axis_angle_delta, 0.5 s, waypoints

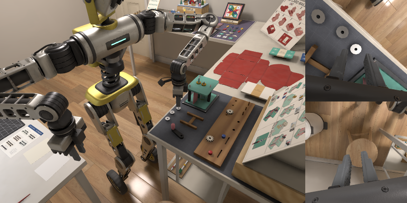R 301 -358 195, 0 0 -100, -50 87 0, 20. L 285 175 54, 0 1 -100, -57 82 0, 32. Base. Camera 763 -420 715, -57 50 -65, 71 70 -8

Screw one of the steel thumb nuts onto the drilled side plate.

right position: 0.0 0.0 0.0
left position: 0.1 0.0 -0.9; rotation: -0.61 -0.66 -0.45 0.2; gripper: 4.1
base: 0.0 0.0 0.0
